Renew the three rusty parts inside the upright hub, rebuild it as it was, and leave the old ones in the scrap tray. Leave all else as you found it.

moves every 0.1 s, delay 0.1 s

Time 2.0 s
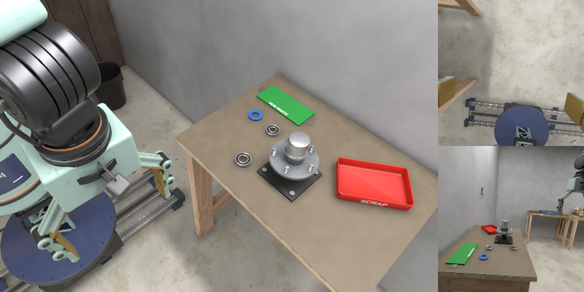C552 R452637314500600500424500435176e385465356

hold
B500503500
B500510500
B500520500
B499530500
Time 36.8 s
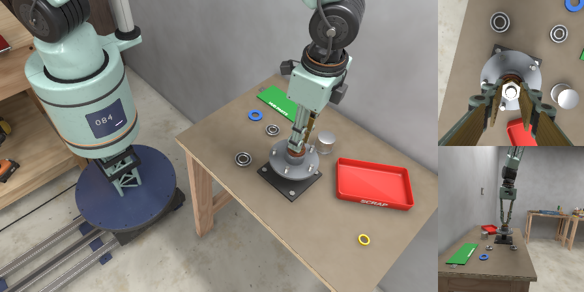C552 R550660383500600500561500579029e482484413

hold
R500496500500500500512
hold
hold
hold
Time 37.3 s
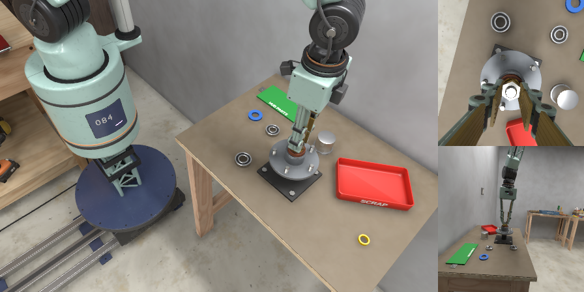C552 R550659383500600500560500580037e481483413

R499501500500503500500
R499501501500518500500
R500500501500533500500
R500501500500539500500
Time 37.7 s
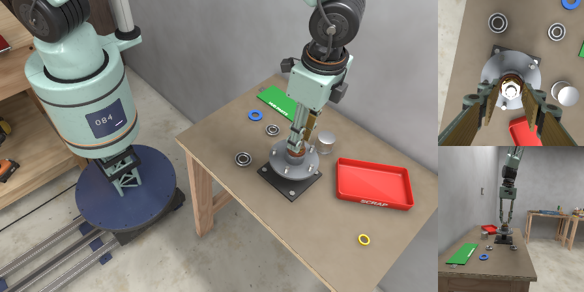C552 R550659383500600500574500567041e481483413

R500501500500540500500
R500500500500541500500
R500500500500541500500
R500501500500540500500
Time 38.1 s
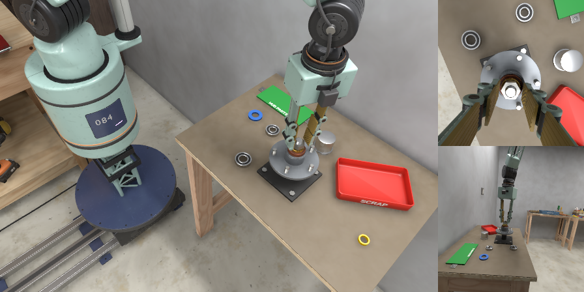C552 R550659383500600500599500511041e481483413

R500500500500540500500
R500500500500540500500
R500500500500540500500
R500500500500540500500
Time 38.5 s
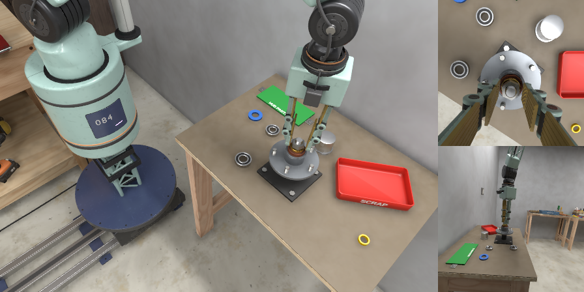C552 R550659383500600500588500452041e481483413

R500500500500540500500
R500500500500540500500
R500501500500540500500
R500501500500540500500
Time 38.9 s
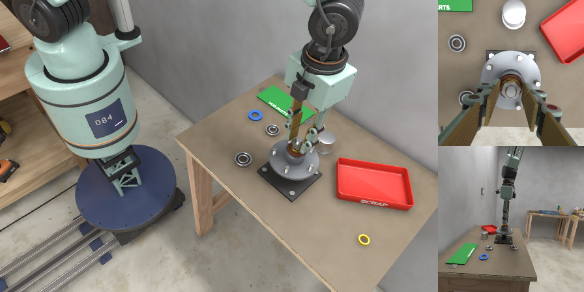C552 R550659383500600500544500410041e481483413

R500500500500540500500
R500500500500541500500
R500500500500541500500
R500500500500540500500
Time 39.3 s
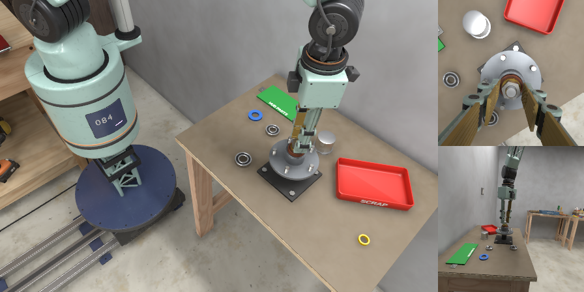C552 R550659383500600500483500402041e481483413

R500500500500540500500
R500500500500540500500
R500500500501540500500
R500500500500540500500
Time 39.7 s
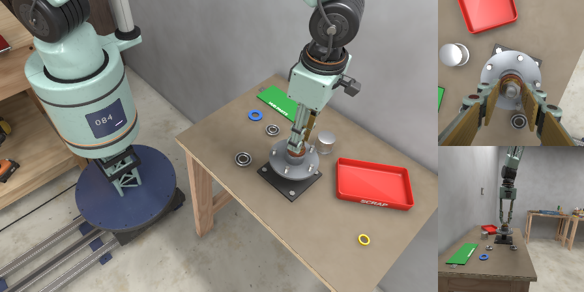C552 R550659383500600500429500430041e481484413

R500501500500540500500
R500501501500540500500
R499500500500540500500
R500500500500540500500
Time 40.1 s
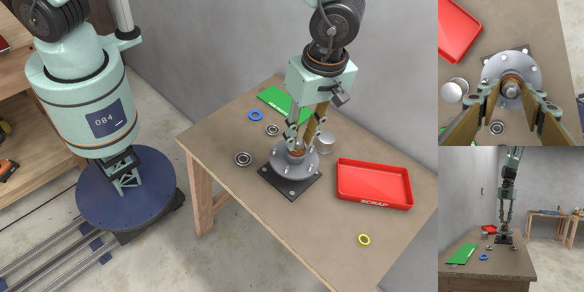C552 R550660383500600500401500484041e481484413

R500500500500541500500
R500500500500541500500
R500500500500540500500
R500500500500540500500
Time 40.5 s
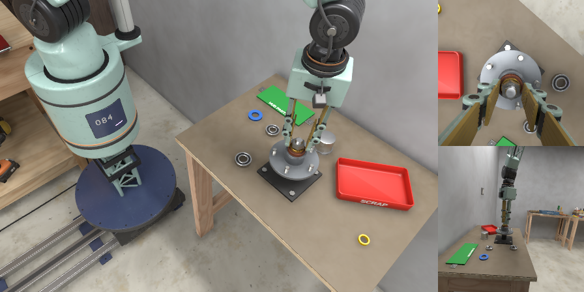C552 R550660383500600500411500545041e482484413

R500501500500540500500
R500500500500540500500
R500500500500535500460
R500500500500520500500
